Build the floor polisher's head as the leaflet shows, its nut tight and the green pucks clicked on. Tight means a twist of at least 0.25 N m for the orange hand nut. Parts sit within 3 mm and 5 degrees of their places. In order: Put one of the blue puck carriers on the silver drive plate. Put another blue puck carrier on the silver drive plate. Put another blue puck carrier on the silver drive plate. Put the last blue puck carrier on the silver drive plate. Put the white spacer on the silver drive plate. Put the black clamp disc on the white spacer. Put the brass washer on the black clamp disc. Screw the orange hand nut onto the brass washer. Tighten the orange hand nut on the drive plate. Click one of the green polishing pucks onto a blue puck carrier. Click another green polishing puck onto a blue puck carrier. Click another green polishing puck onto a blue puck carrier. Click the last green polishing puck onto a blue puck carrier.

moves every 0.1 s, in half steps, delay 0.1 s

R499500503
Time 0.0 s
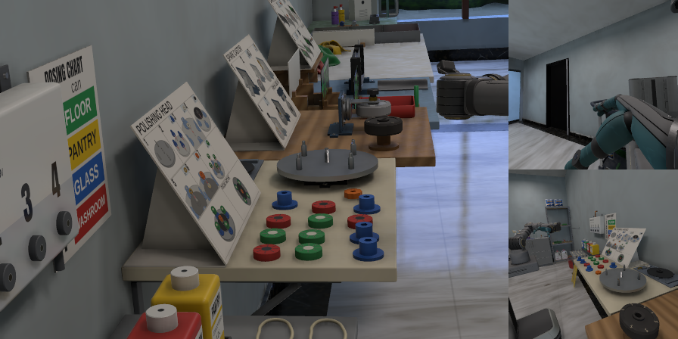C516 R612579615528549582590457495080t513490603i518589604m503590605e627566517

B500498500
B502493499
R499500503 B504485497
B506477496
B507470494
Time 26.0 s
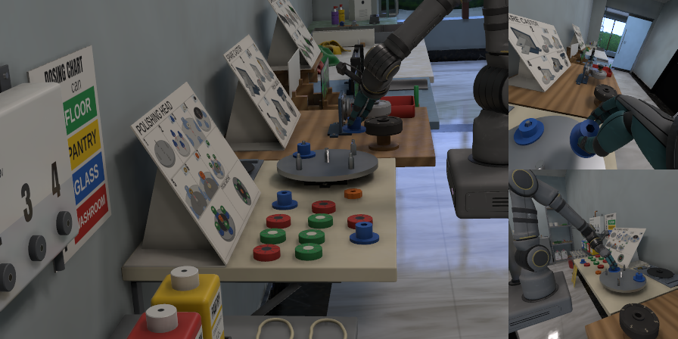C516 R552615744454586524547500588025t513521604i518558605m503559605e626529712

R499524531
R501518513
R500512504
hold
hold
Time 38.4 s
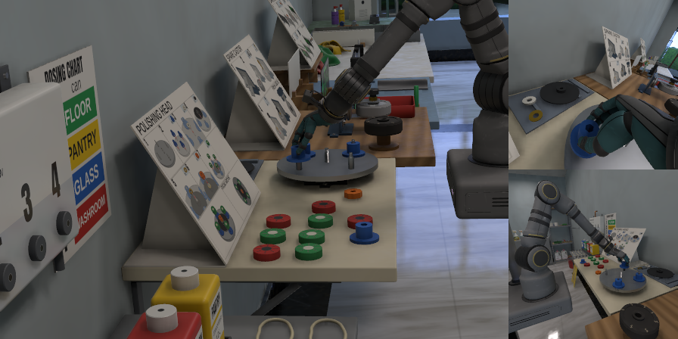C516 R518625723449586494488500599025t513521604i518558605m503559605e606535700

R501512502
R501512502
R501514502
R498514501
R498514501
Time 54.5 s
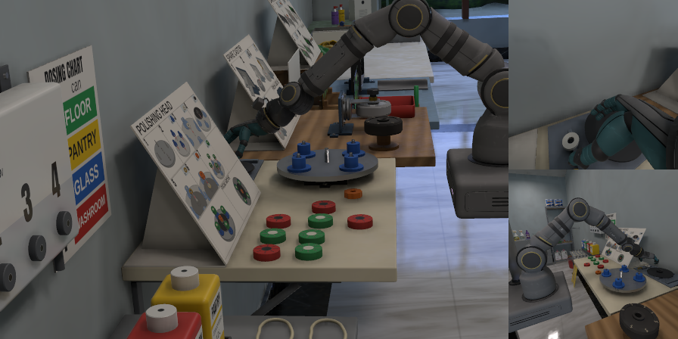C516 R476629733444574463445500584067t513499605i518579606m503579606e582552718

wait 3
Ri499501500m500497499
Rt500497500i498504500m500481494
Rt500493499i497507499m501467481
Rt500491499i496508499m502466466
Rt500493499m502478465
Ri498503499m501491477
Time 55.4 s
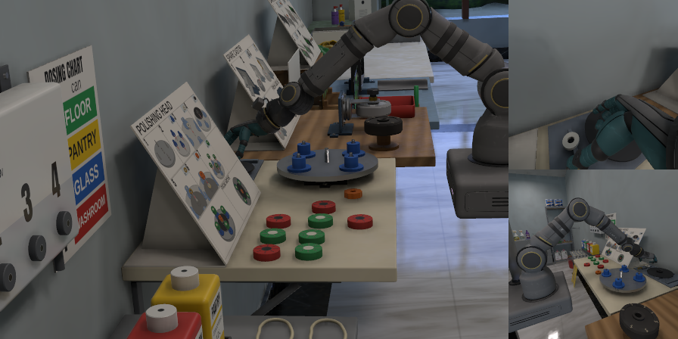C516 R476629733444574463445500584060t513492604i514587604m504542578e582552718

hold
Rm500499497
Rt500501500i500495501
R494504497t500506501i500488501
R486512492t500512501i500484501
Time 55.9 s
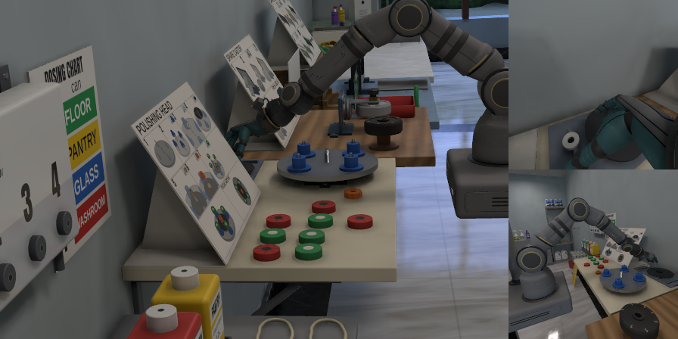C516 R476629733444574463445500584057t513491604i513585605m505537563e582552718

R475526484t500515501i500486501
R469538481t500512500i500494500
R469544478t500510500i500495500
R475542484t500503500i500496500
R486532492500500500500i500499500
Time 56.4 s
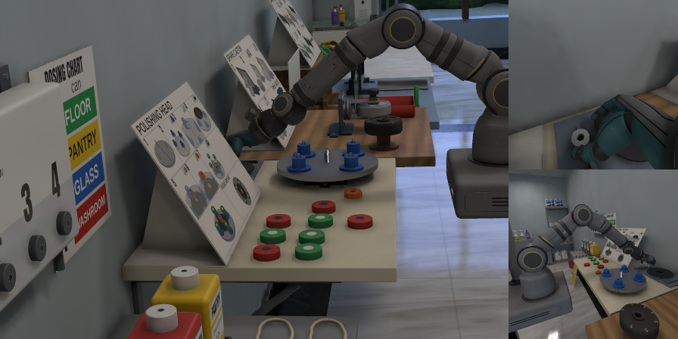C516 R470637729444574463445500584032t513508605i513569605m505537563e575560714

R494522497i500499500
R497510499t500508499i500491499m500500498
Rt500502500i500499500m500500499
R500500500t500502500i500502500
Rm500500501
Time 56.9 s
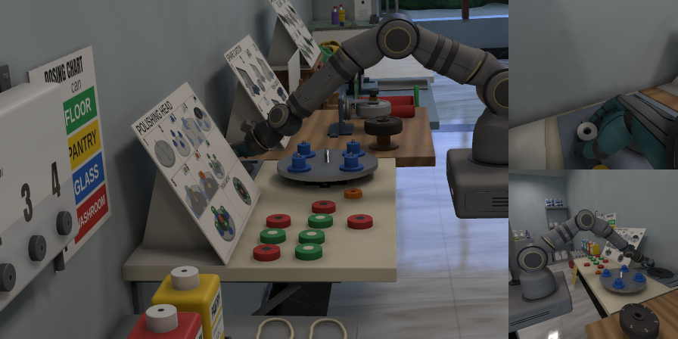C516 R468641728444575463445500583026t513512604i513564605m505537561e574563714

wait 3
Rt500505500i500496500
Rt500510500i500490500
Rt500503500i500497500
Ri500499500
Rt500504500i500496500
